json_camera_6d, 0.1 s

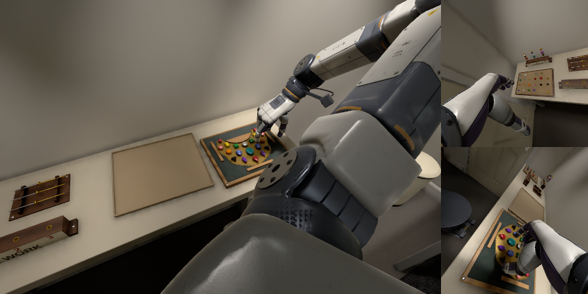R 156 -33 687, 0 70 72, -93 26 -25, 46, tips 15 6 124, 15 89 125, 6 44 74, -10 41 64, -22 39 59. L -579 159 110, 0 69 72, 86 37 -36, 96, tips 15 12 123, 21 -106 124, 4 -106 125, -13 -107 122, -28 -104 102. Head -59 46. Camera 568, 0 -70 -72
{"right": {"position": [0.156, -0.033, 0.687], "rotation": [0.356, 0.671, -0.651, -0.935, 0.257, -0.247], "gripper": 0.046, "thumb": [0.015, 0.006, 0.124], "index": [0.015, 0.089, 0.125], "middle": [0.006, 0.044, 0.074], "ring": [-0.010, 0.041, 0.064], "little": [-0.022, 0.039, 0.059]}, "left": {"position": [-0.579, 0.159, 0.110], "rotation": [0.514, -0.617, 0.596, 0.858, 0.370, -0.358], "gripper": 0.096, "thumb": [0.015, 0.012, 0.123], "index": [0.021, -0.106, 0.124], "middle": [0.004, -0.106, 0.125], "ring": [-0.013, -0.107, 0.122], "little": [-0.028, -0.104, 0.102]}, "head": [-1.030, 0.802]}

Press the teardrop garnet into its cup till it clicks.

{"right": {"position": [0.196, -0.071, 0.700], "rotation": [0.276, 0.689, -0.670, -0.961, 0.199, -0.192], "gripper": 0.047, "thumb": [0.015, 0.005, 0.125], "index": [0.015, 0.089, 0.126], "middle": [0.006, 0.044, 0.074], "ring": [-0.010, 0.041, 0.065], "little": [-0.021, 0.039, 0.059]}, "left": {"position": [-0.579, 0.159, 0.111], "rotation": [0.515, -0.616, 0.596, 0.857, 0.369, -0.358], "gripper": 0.096, "thumb": [0.015, 0.012, 0.123], "index": [0.021, -0.106, 0.124], "middle": [0.004, -0.106, 0.125], "ring": [-0.013, -0.107, 0.122], "little": [-0.028, -0.104, 0.102]}, "head": [-1.027, 0.802]}
